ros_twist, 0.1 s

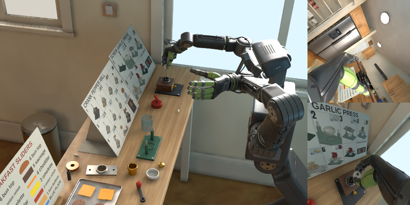R 571 -488 155, 20 16 -97, 60 -80 0, 16, tips 15 30 124, 24 62 126, 6 62 125, -10 43 56, -22 42 51. L 321 251 536, 98 12 17, 13 -99 -9, 96, tips 15 12 123, 21 -106 124, 4 -106 125, -13 -107 122, -28 -104 102. Base. Camera 147 1515 1291, 20 -80 -56, -97 -24 1

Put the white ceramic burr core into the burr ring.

right_twist: {linear: {x: 0.000, y: 0.000, z: -0.124}, angular: {x: 0.00, y: 0.00, z: 0.00}}
right_gripper: {position: 0.002}
right_thumb: {thumb_x: 0.000, thumb_y: 0.000, thumb_z: 0.000}
right_index: {index_x: 0.000, index_y: 0.000, index_z: 0.000}
right_middle: {middle_x: 0.000, middle_y: 0.000, middle_z: 0.000}
right_ring: {ring_x: 0.000, ring_y: 0.000, ring_z: 0.000}
right_little: {little_x: 0.000, little_y: 0.000, little_z: 0.000}
left_twist: {linear: {x: 0.000, y: 0.000, z: 0.000}, angular: {x: 0.00, y: 0.00, z: 0.00}}
left_gripper: {position: 0.096}
left_thumb: {thumb_x: 0.000, thumb_y: 0.000, thumb_z: 0.000}
left_index: {index_x: 0.000, index_y: 0.000, index_z: 0.000}
left_middle: {middle_x: 0.000, middle_y: 0.000, middle_z: 0.000}
left_ring: {ring_x: 0.000, ring_y: 0.000, ring_z: 0.000}
left_little: {little_x: 0.000, little_y: 0.000, little_z: 0.000}
cmd_vel: {linear: {x: 0.000, y: 0.000}, angular: {z: 0.00}}
